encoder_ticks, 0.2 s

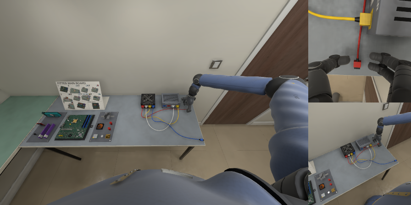R joints 75 45 -103 87 -65 -11 131, 772 -349 835, 2 0 -100, 100 -1 2, 47, tips 0 -36 159, 15 34 160, -15 33 160. Torso joints 888. Base. Camera 135 -9 1699, 63 0 -77, -1 -100 0
2898,2563,879,3042,1308,1926,3544,47,0,-36,159,15,34,160,-15,33,160,888,0,0,2048

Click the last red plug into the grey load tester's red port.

2893,2563,879,3040,1316,1921,3539,47,0,-36,159,15,34,160,-15,33,161,888,0,0,2048
